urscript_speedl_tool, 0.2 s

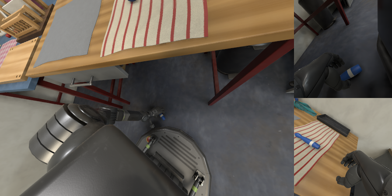R 181 68 243, -17 99 1, 8 0 100, 42, tips 15 18 124, 21 75 126, 4 75 126, -12 76 122, -27 78 109. L -192 921 103, 2 100 -8, -83 -3 -56, 56, tips 15 -11 124, 21 -82 125, 4 -82 125, -13 -83 122, -28 -85 109. Base. Head 40 49. Camera 982, -32 91 27, 94 33 0

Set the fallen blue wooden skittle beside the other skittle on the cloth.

speedl(in_tool([0.000, 0.000, 0.000, 0.00, 0.00, 0.00]), a=5) # right
rq_move(143) # right
set_thumb([0.000, 0.000, 0.000]) # right
set_index([0.000, 0.000, 0.000]) # right
set_middle([0.000, 0.000, 0.000]) # right
set_ring([0.000, 0.000, 0.000]) # right
set_little([0.000, 0.000, 0.000]) # right
speedl(in_tool([-0.005, 0.003, 0.031, 0.00, 0.00, 0.00]), a=5) # left
rq_move(108) # left
set_thumb([0.000, 0.000, 0.000]) # left
set_index([0.000, 0.000, 0.000]) # left
set_middle([0.000, 0.000, 0.000]) # left
set_ring([0.000, 0.000, 0.000]) # left
set_little([0.000, 0.000, 0.000]) # left
set_base([0.000, 0.000, 0.00])
set_head([0.00, 0.00])
